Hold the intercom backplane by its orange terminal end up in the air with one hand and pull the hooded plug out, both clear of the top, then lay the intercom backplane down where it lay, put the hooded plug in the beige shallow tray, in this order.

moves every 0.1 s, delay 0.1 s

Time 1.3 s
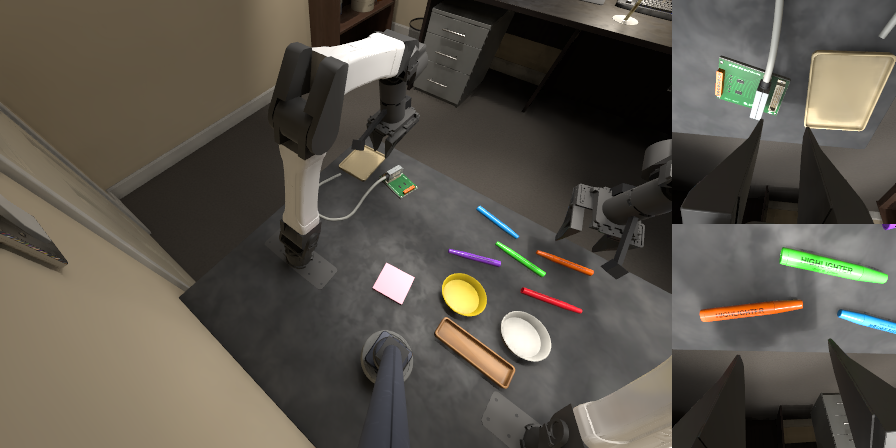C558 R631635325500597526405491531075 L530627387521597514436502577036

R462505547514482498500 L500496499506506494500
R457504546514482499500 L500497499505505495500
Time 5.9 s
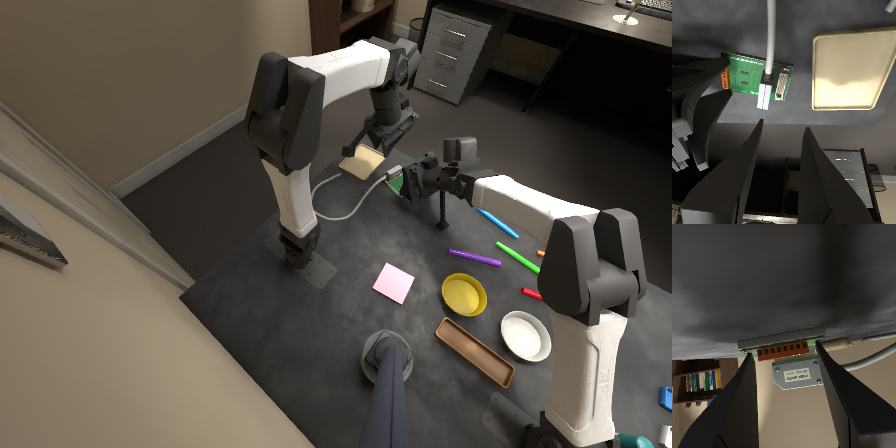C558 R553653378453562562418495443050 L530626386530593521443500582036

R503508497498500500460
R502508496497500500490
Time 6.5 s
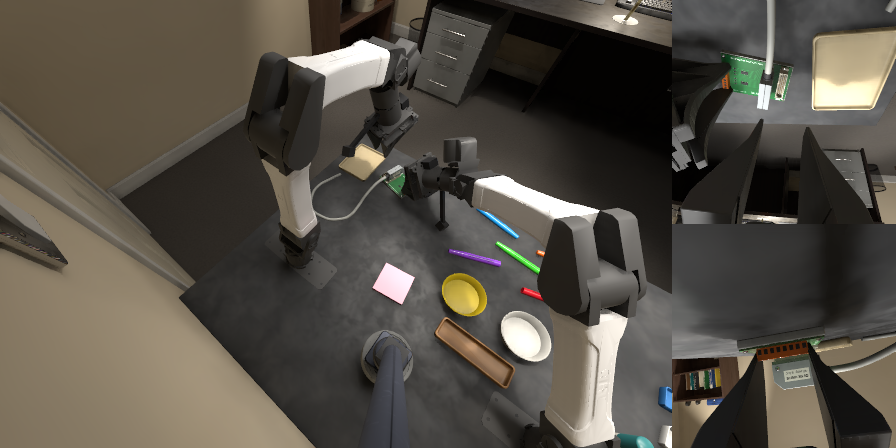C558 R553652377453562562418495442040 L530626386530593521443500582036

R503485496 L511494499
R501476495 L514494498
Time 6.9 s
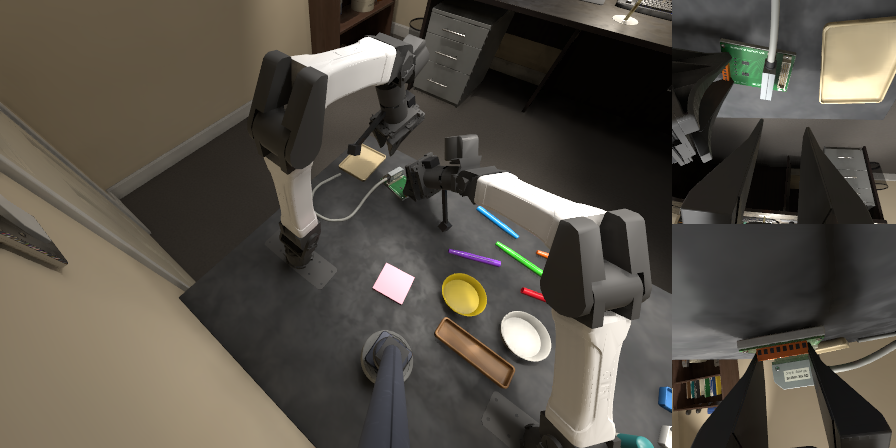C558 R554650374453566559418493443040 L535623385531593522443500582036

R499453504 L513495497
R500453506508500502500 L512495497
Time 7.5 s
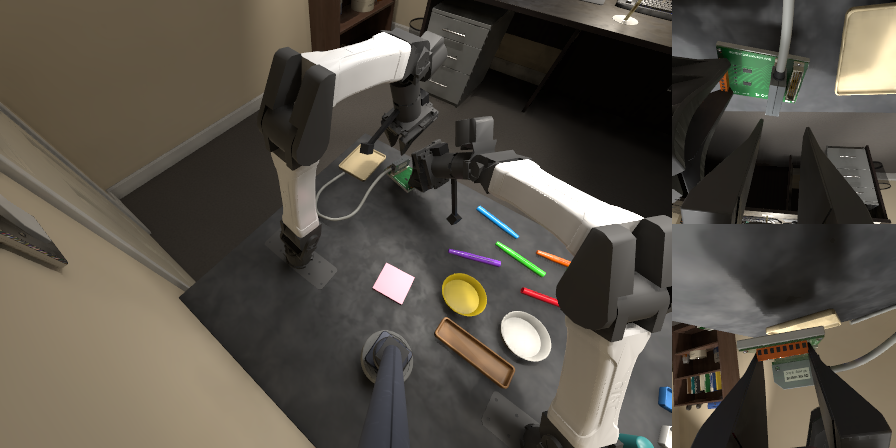C558 R554638373453565560418494443040 L540621384531593522443500582036

R498476506 L503499500
hold
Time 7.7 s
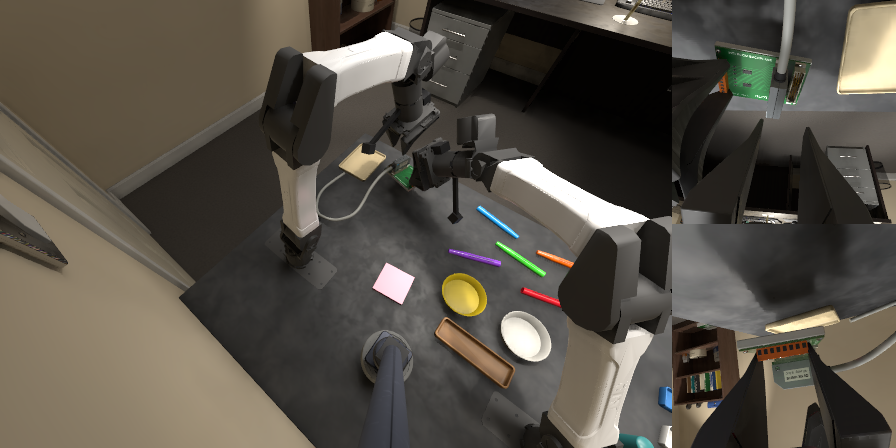C558 R554637372453565560418494443040 L541621384531593521443500582036

R499479508
L500500500501499500500
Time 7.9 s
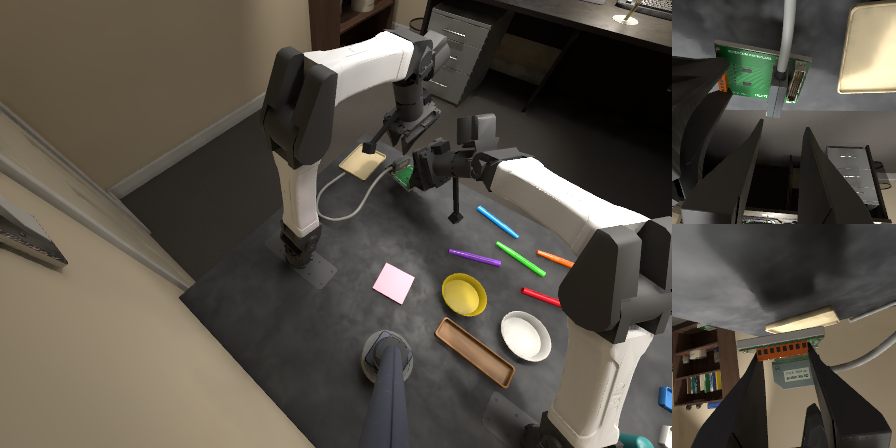C558 R555637372453565560418494443040 L541621384531593521443500582036

hold
hold
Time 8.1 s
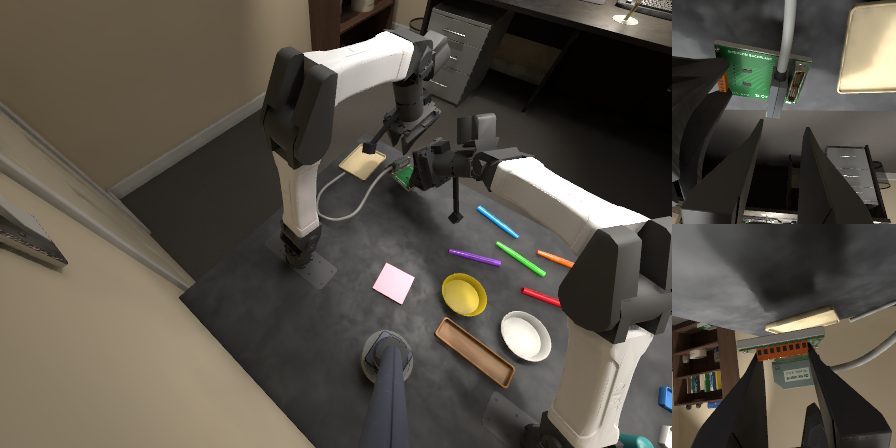C558 R555637372453565560418494443040 L541621384531593522443499582036

L501502499499500500500
L502506499
L505512498498500500500
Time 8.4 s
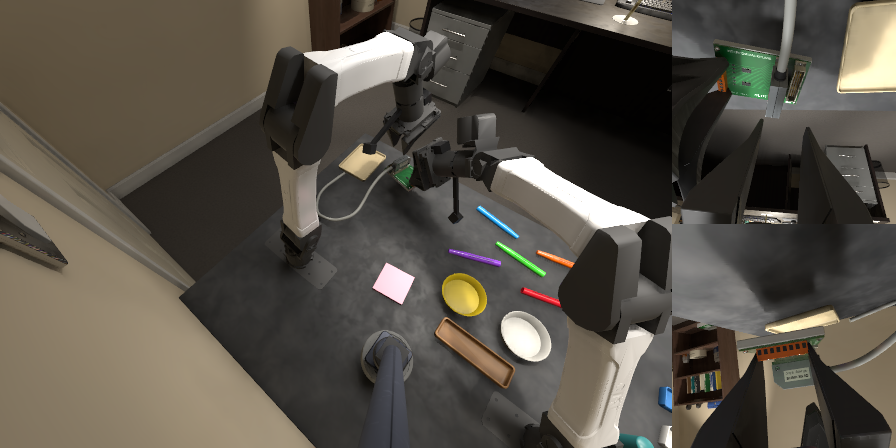C558 R555637372453565560418494443040 L541621384531593522443500582036

L506519499498499500500
L507523499497499500500
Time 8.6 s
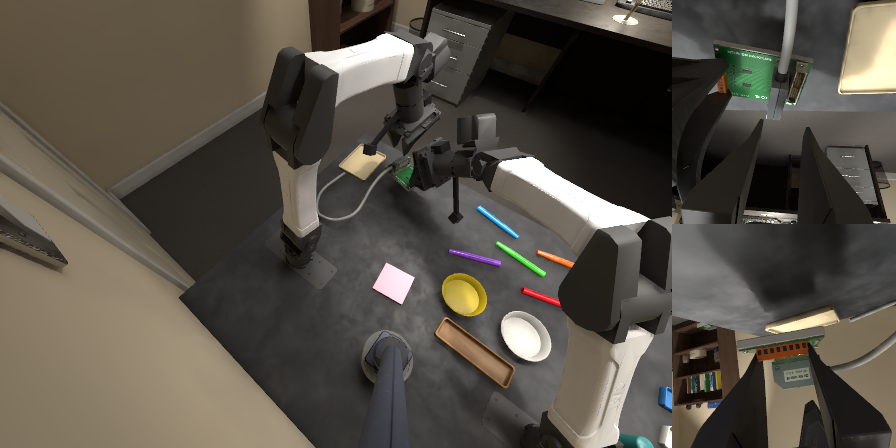C558 R555637372453565560418494443040 L542623384531593521443501582036

L506525499
L505522499
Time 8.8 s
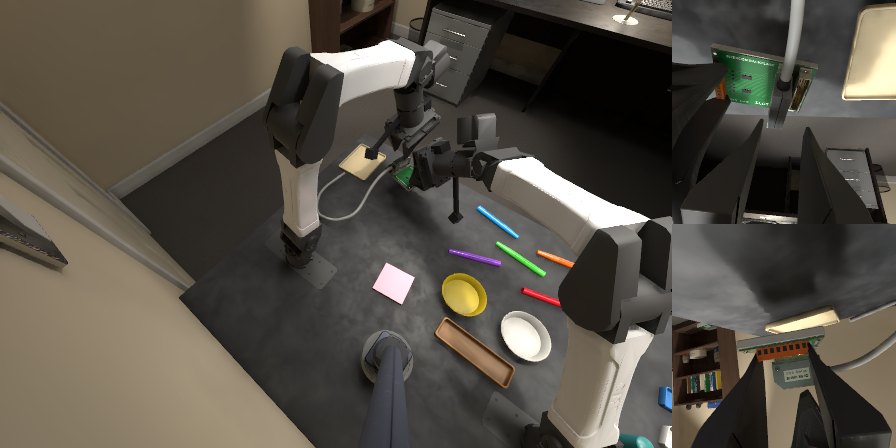C558 R555637372453565560418494443040 L543628384531593520442502581036

L503519498499500499500
L502514497
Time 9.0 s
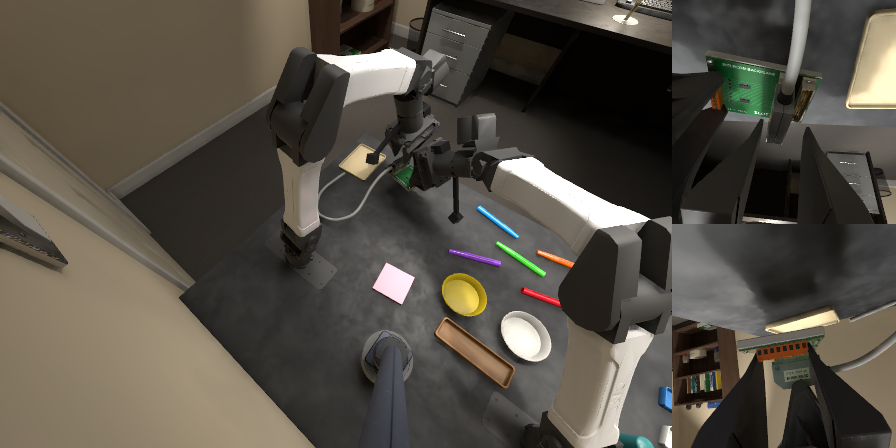C558 R555637372453565560418494443040 L544631384531593520442502581036

L501510497499500500500
L500506499
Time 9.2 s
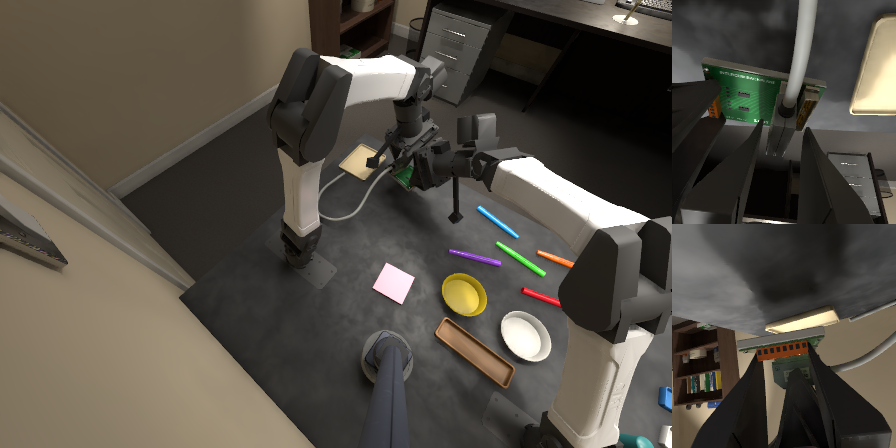C558 R555637372453565560418494443040 L544634384531593519442503581036

hold
L501502498499500500464
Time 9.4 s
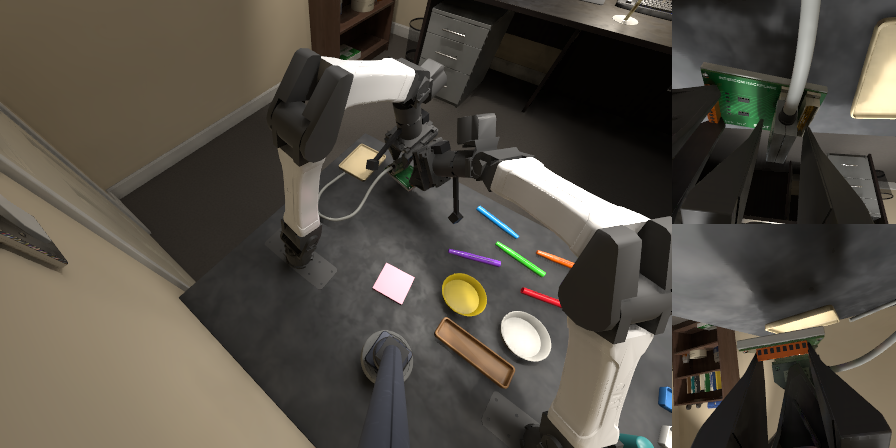C558 R555637372453565560418494443040 L544634384532593519442503581036

hold
hold
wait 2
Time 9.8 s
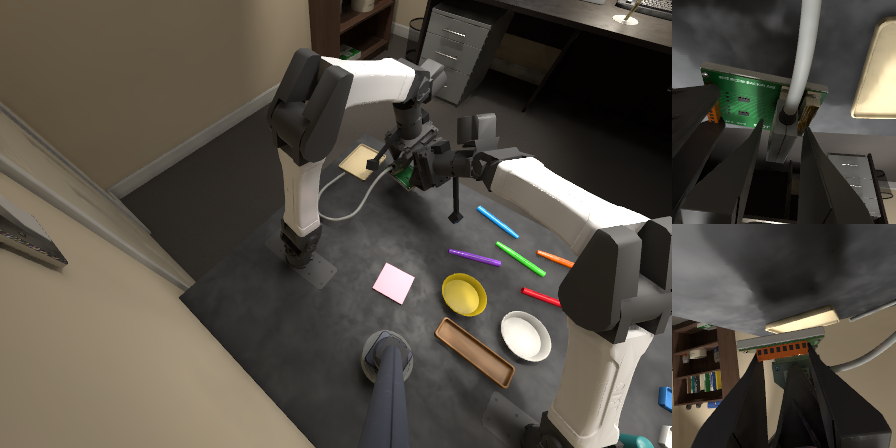C558 R555637372453565560418494443040 L544634384532593519442503581036

hold
hold
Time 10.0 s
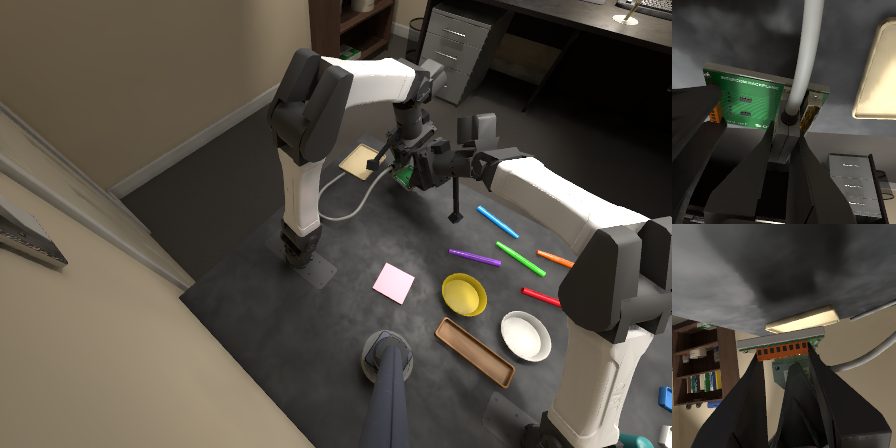C558 R555637373453565560418494443040 L544634383532593519442504581014

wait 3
R498486505504500501500 L500499501501500500500
R500492503502500500500 L501494501
R504496500498501499500 L501480504502500498500
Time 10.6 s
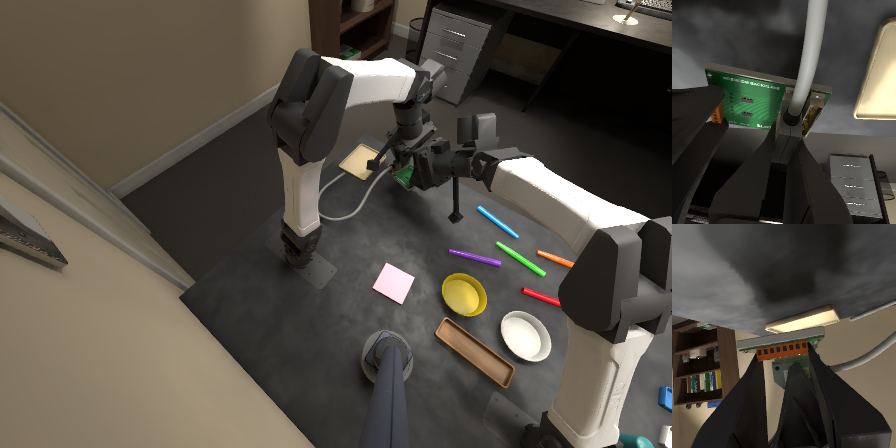C558 R555637373454565560418494443040 L544634383532593519442503582014

R503500496494501497500 L503463507504500496500
R505502494489502495500 L505447507505500495500
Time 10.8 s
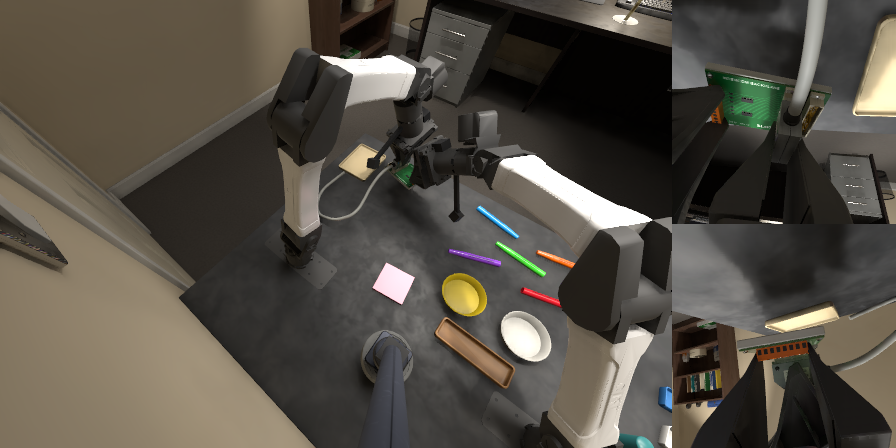C558 R555634373454566560418494443040 L544630384532593519442503581014

R509508492486503493500 L505437506505500494500
R511521489485503491500 L505441503
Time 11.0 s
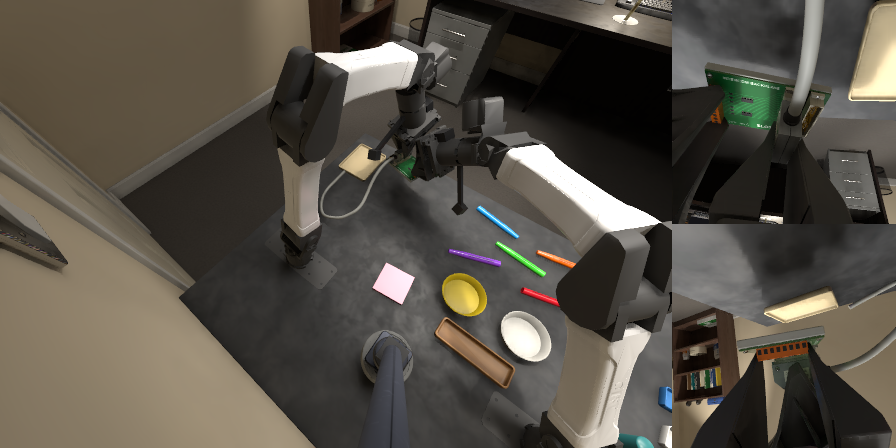C558 R554626374454566560418495443040 L544622385533592521442502581014

R513537486485502489500 L505452499501500496500
R515551484485502487500 L503467497499500498500
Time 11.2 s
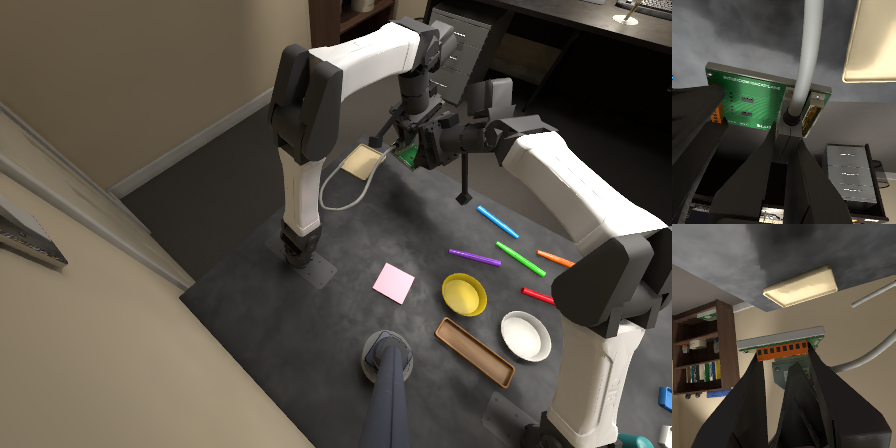C558 R554621375455565561418497443040 L544617386532592521442502581014

R516558483485502486500 L503476495499501498500
R515563481481503489500 L504479494501501495500
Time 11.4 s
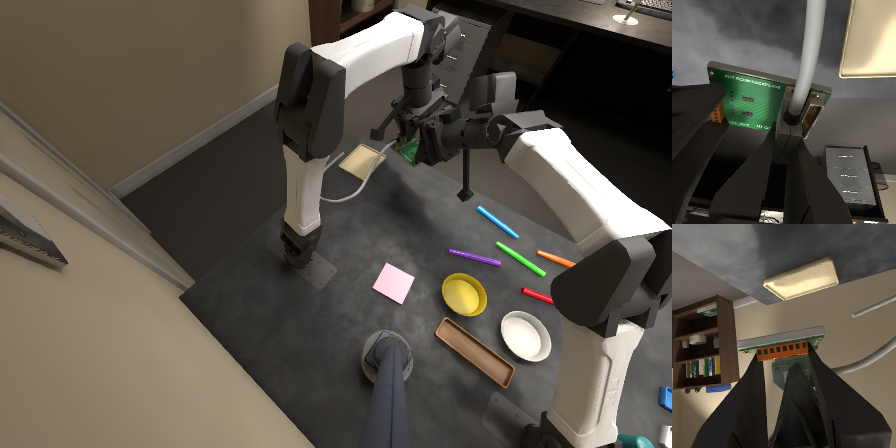C558 R554619376455564563418499443040 L544614387530593520442501581014

R513563478478503493500 L505477493503500490500
R510563476475504497500 L507475494505500487500
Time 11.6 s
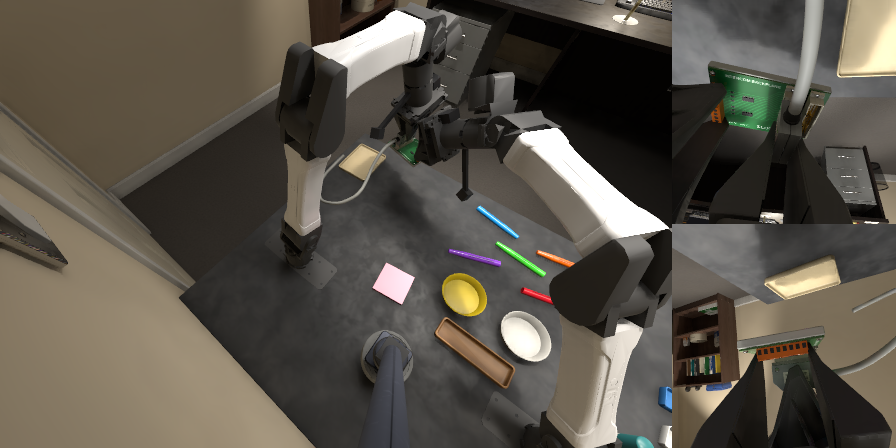C558 R555619377456564563418499443040 L544614387530593521442500581014

R508563474473504500500 L509473494507501484500
R509562475473505501500 L512471495508501483500
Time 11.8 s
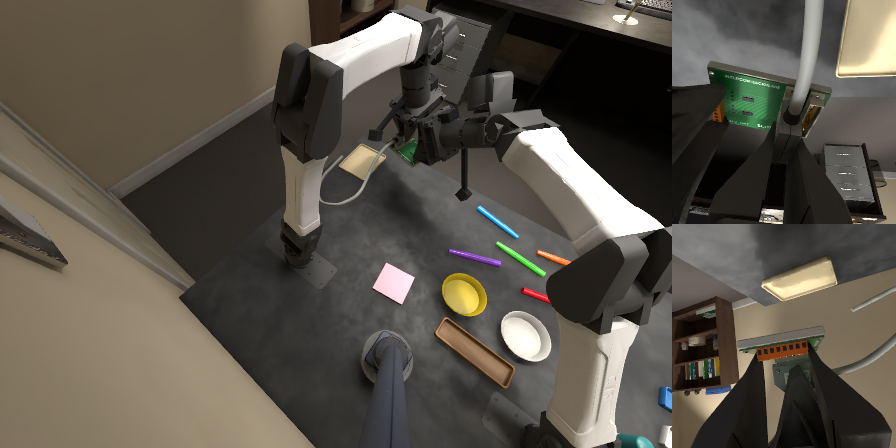C558 R554620376453565560418494443040 L543614387532592523441500581014

R510561475475505499500 L514470496507501484500
R513560477478505495500 L514471497504502488500
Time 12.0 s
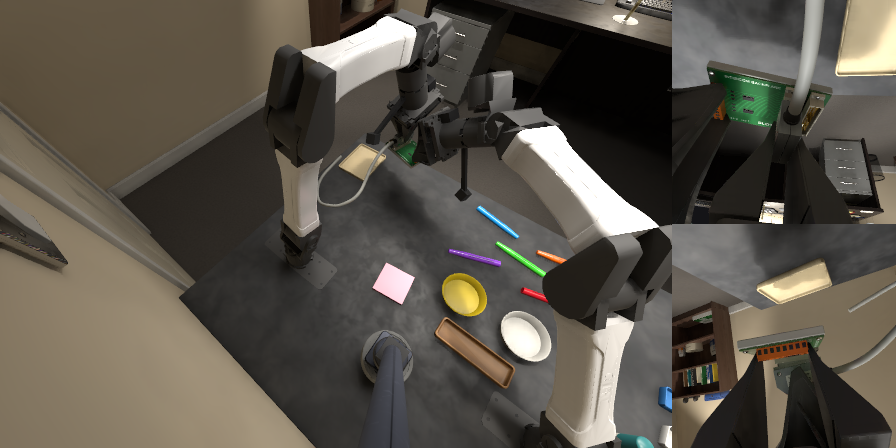C558 R553620376452565559419492442040 L542614386533591525441500581014

R516559478481505491500 L514473497501502491500
R518559479483504488500 L513475496499502494500
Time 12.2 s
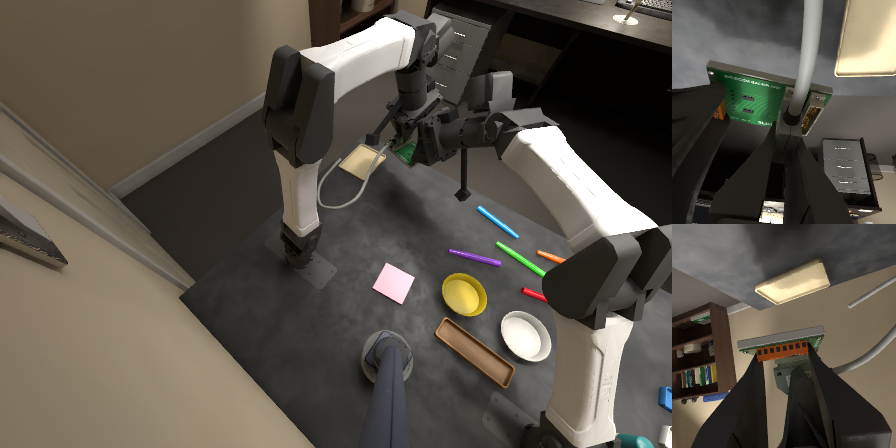C558 R553620376452564559419493442040 L542614386533591525441499581014

R520560479485503484500 L511479494497502497500
R520561479485503483500 L509482493497502498500
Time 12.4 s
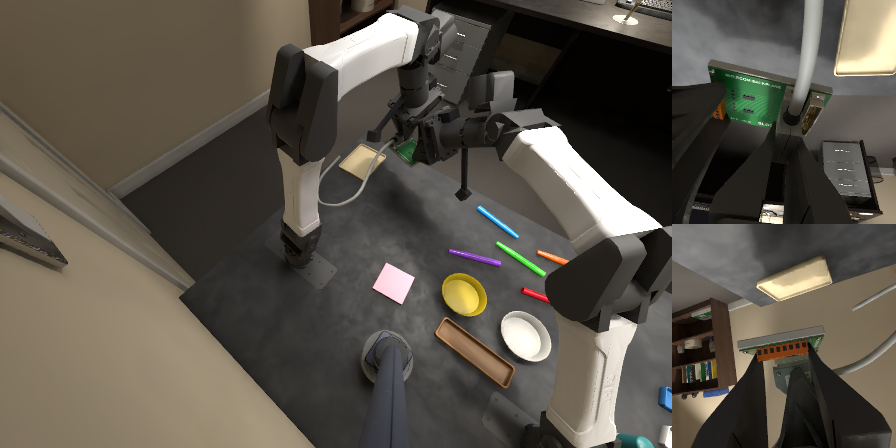C558 R553619376454564562419497442040 L543614387530593523441500581014

R520561479483504485500 L507483492497501497500
R518561478480504489500 L507481492500501493500
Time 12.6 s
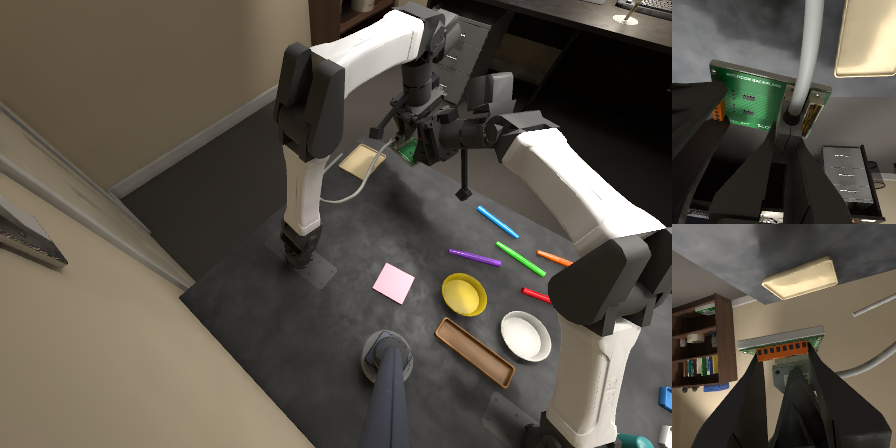C558 R554619376455564563419500442040 L543614387529593521441500581014

R515561477477505494500 L508479492503501489500
R511561475475505498500 L509477493505501486500
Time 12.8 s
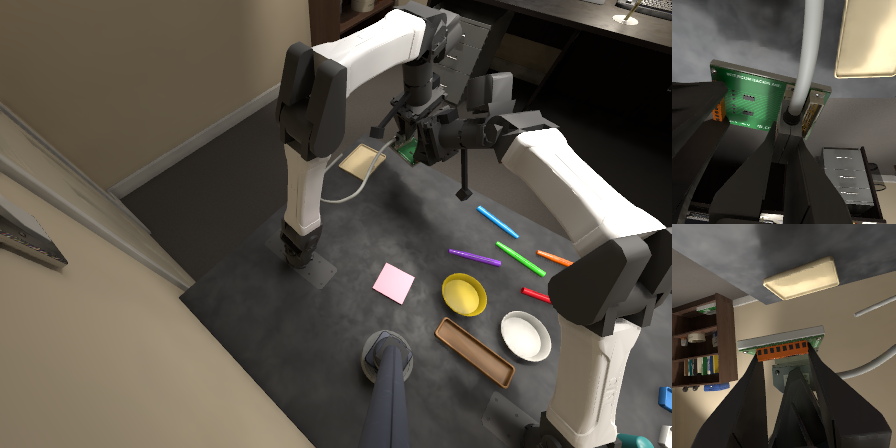C558 R554620376456565562418499442040 L543614387529593521441500581014

R510560475474505501500 L510474494507501483500
R510559476474505501500 L512471495507501483500
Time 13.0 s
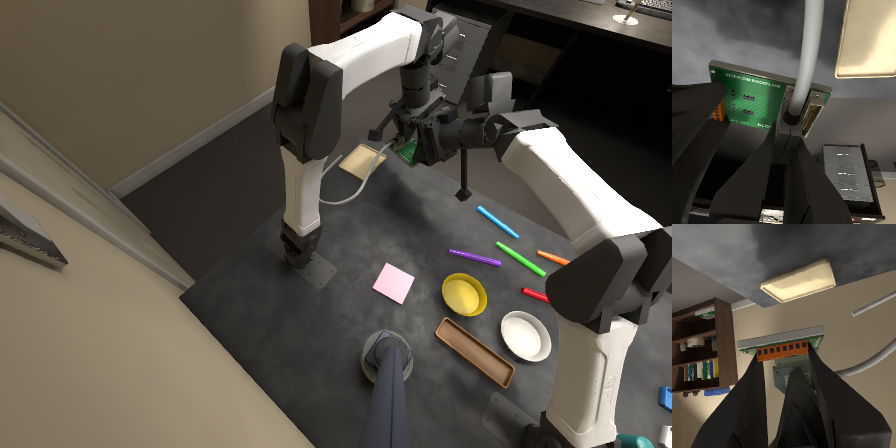C558 R554620376453565560418494442040 L543614386532592524441500581014

R511559476475505499500 L514470496507502484500
R514560477478505495500 L514472496504502488500
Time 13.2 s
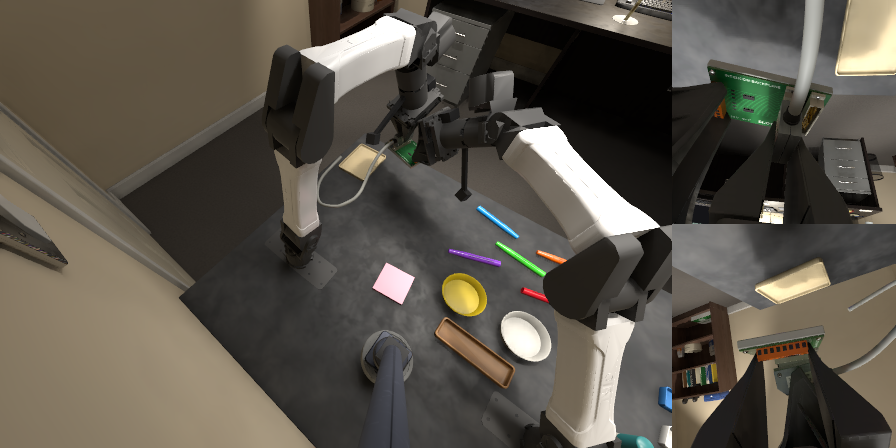C558 R553620376451565558419491442040 L542614386534591525441500581014

R516560478481505491500 L514475496501502492500
R517560479484504487500 L513477496498502495500
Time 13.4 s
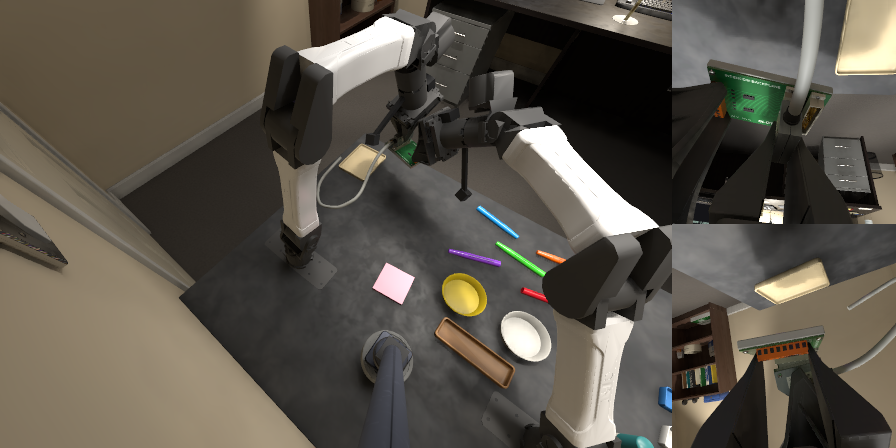C558 R553619376451564559419492442040 L542614386533591525441500581014

R519561480485503484500 L511479495497502497500
R521561480485503483500 L509482493497502497500
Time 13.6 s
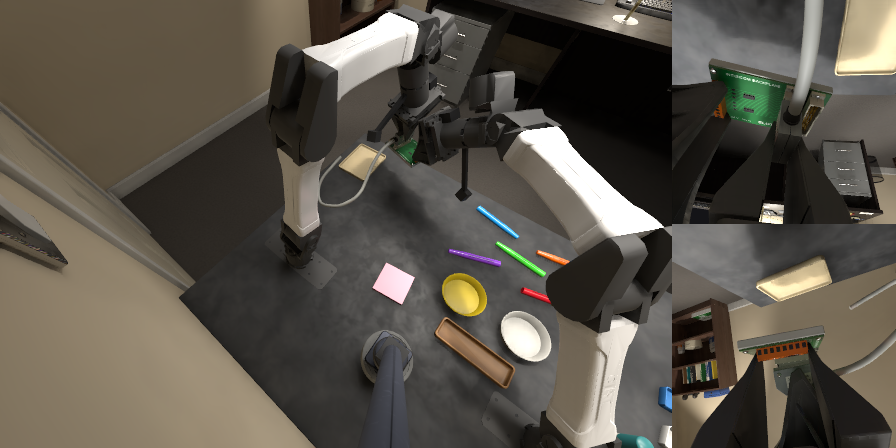C558 R553619376453564561419495442040 L543613387531592523441500581014

R520561479484503484500 L507483492497501497500
L506483491498501496500
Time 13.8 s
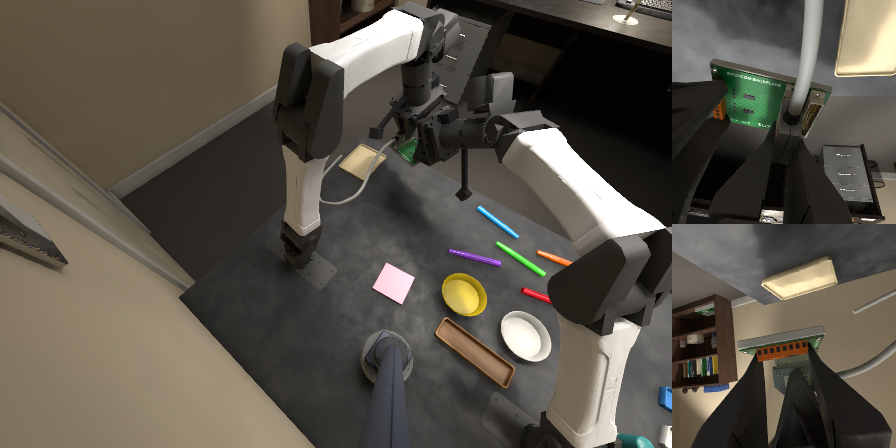C558 R554619376455564563419500442040 L543614387529593521441500581014

hold
hold
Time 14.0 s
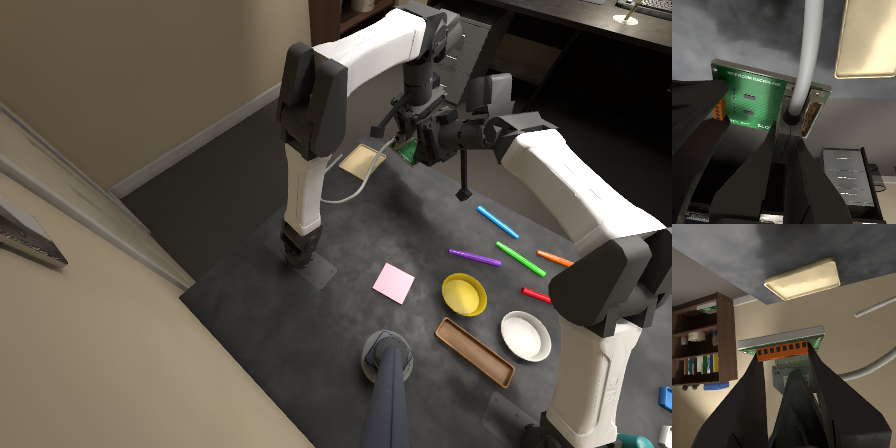C558 R554620376456564563419501442040 L544614387528594521441500581014

hold
R516559477478504491500 L507481492501501492500
R515559477475505493500 L508479492504501488500
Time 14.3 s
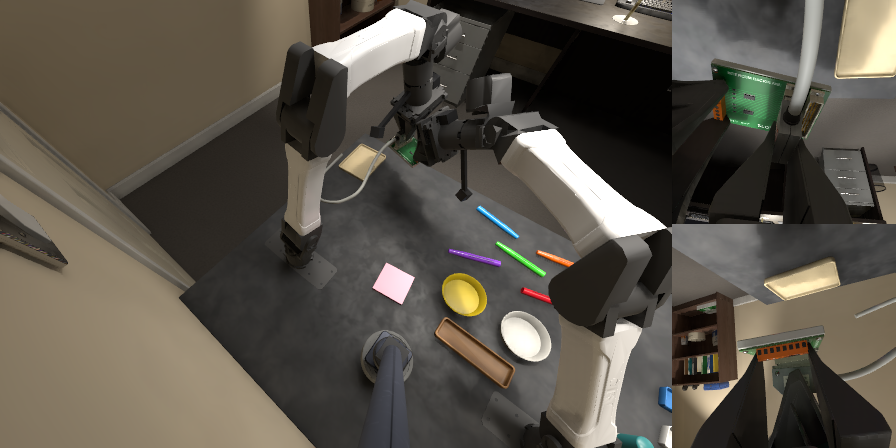C558 R554620377456564563419501442040 L543614387528594521441500581014

R512559476473505497500 L510477493506501485500
R510558476473505500500 L511473493507501483500
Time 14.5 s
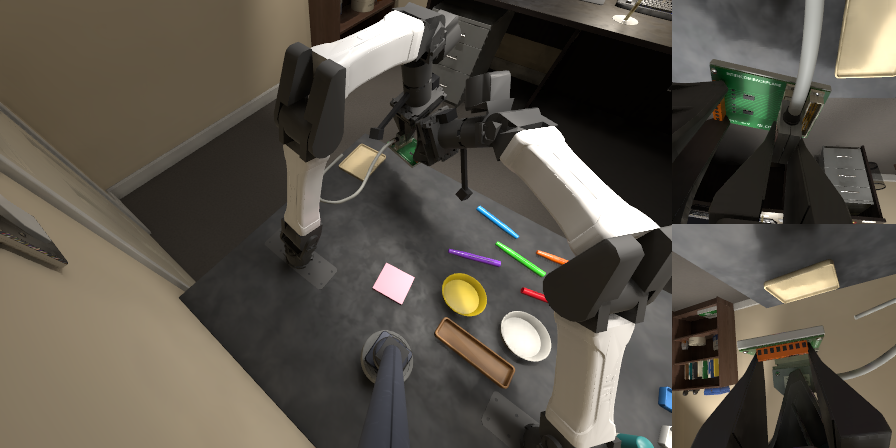C558 R554620376456567560418497443040 L543614387531592523441500581014

R510558476474505501500 L512471494507501484500
R510558477475505500500 L513471496506502484500
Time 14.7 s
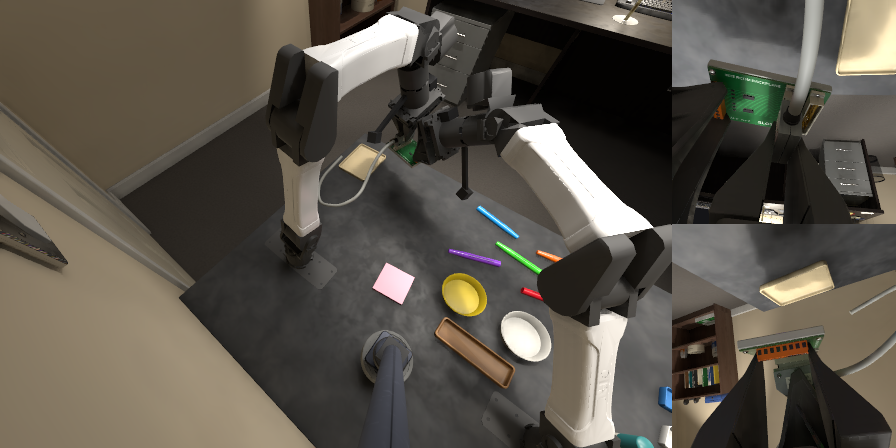C558 R554620376453567557418491443040 L543614386534591525441500581014

L514471497
hold
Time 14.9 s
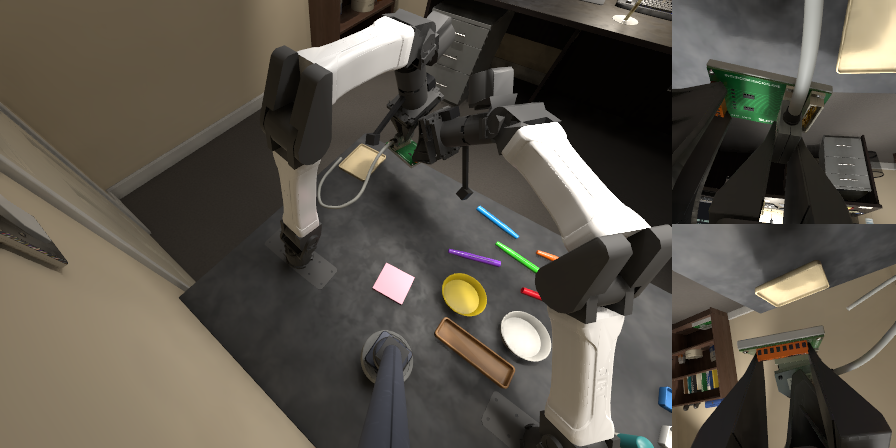C558 R553620376451567556419489443040 L543614386535590526441500581014

hold
R514559479481505492500 L515474497503502490500
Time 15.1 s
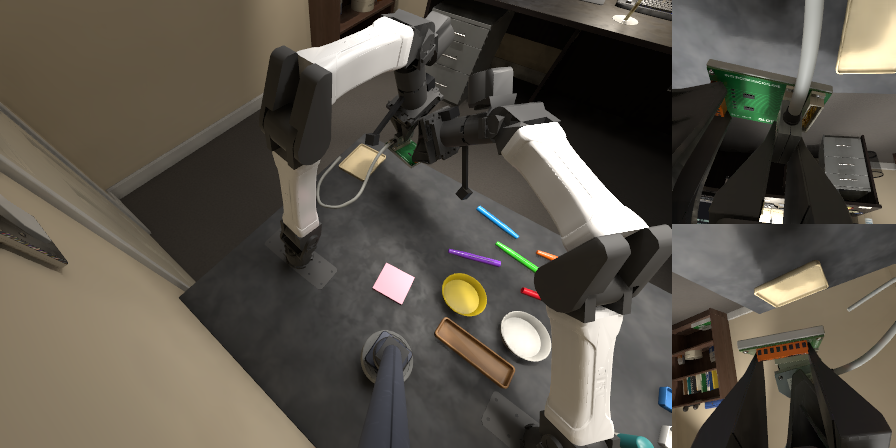C558 R553620376451566557419489443040 L542614386535590526441500581014

R515559480483504489500 L514476496500502493500
R517560481485503485500 L513479496498502496500
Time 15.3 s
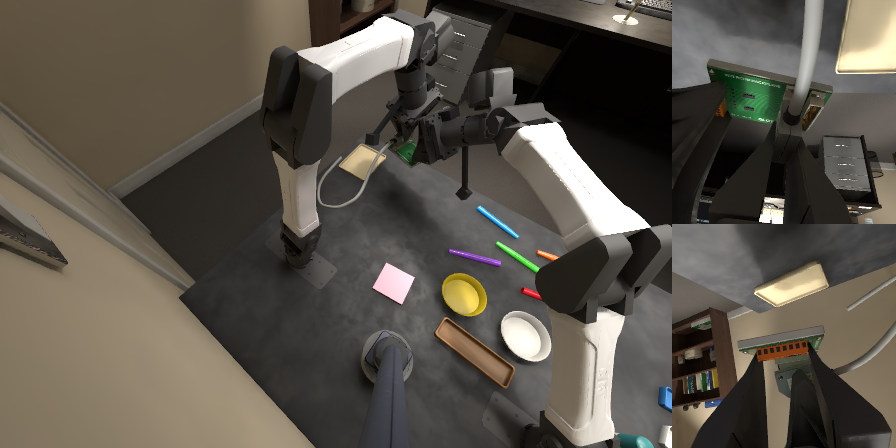C558 R553619376451565558419491442040 L543614386534591525441500581014

R520561481485503482500 L511481495497502498500
R520560480485503482500 L509483493497502498500
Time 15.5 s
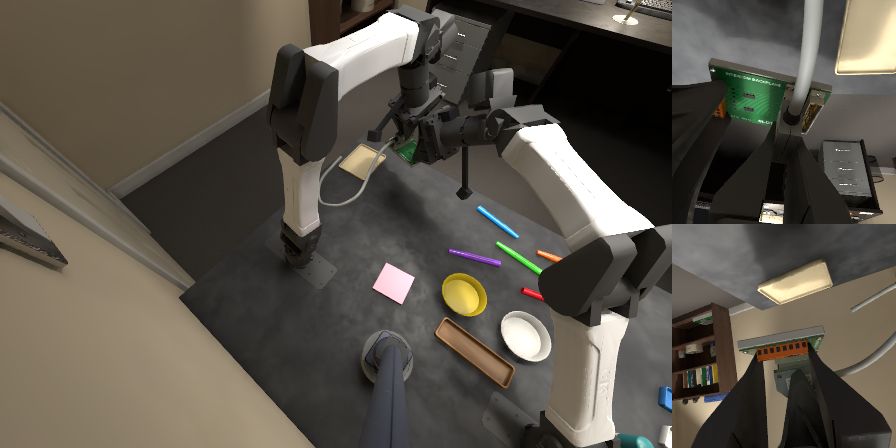C558 R553619376453566559419495442040 L543614387531592523441500581014

R519558479485503484500 L507482492497502497500
R519557479 L507482491
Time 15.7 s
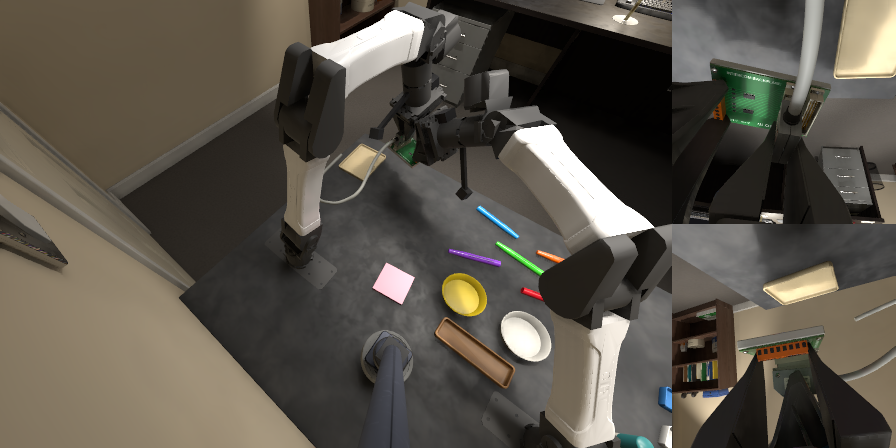C558 R555622376459568560419502442040 L543613386529594520441501581014

hold
hold
